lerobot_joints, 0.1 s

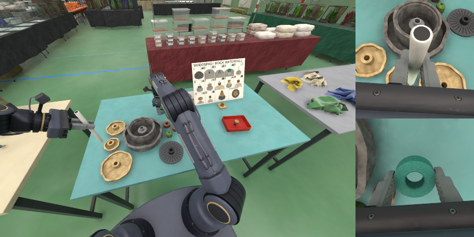R joints -27 59 -41 51 14 78 127, 628 -138 63, 0 0 -100, 79 -61 0, 54. L joints 10 12 -1 89 32 74 84, 477 194 225, 19 -74 -64, -97 -25 0, 15. Torso joints 393. Base. Head -21 47. Camera 48 -28 607, 63 -25 -73, -37 -93 0
{"right_j1.pos": -26.9, "right_j2.pos": 59.3, "right_j3.pos": -40.7, "right_j4.pos": 51.2, "right_j5.pos": 14.5, "right_j6.pos": 78.0, "right_j7.pos": 127.1, "right_grip.pos": 49, "left_j1.pos": 9.6, "left_j2.pos": 12.4, "left_j3.pos": -1.4, "left_j4.pos": 89.4, "left_j5.pos": 32.0, "left_j6.pos": 74.2, "left_j7.pos": 83.6, "left_grip.pos": 13, "t1.pos": 393.0, "forward.pos": 0.0, "left.pos": 0.0, "turn_left.pos": 0.0, "pan.pos": -21.5, "tilt.pos": 47.0}

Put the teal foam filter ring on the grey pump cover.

{"right_j1.pos": -29.2, "right_j2.pos": 56.4, "right_j3.pos": -40.5, "right_j4.pos": 48.8, "right_j5.pos": 12.8, "right_j6.pos": 83.6, "right_j7.pos": 125.0, "right_grip.pos": 43, "left_j1.pos": 9.6, "left_j2.pos": 12.4, "left_j3.pos": -1.4, "left_j4.pos": 89.4, "left_j5.pos": 32.0, "left_j6.pos": 74.2, "left_j7.pos": 83.5, "left_grip.pos": 1, "t1.pos": 393.0, "forward.pos": 0.1, "left.pos": 0.1, "turn_left.pos": 0.0, "pan.pos": -21.4, "tilt.pos": 47.0}
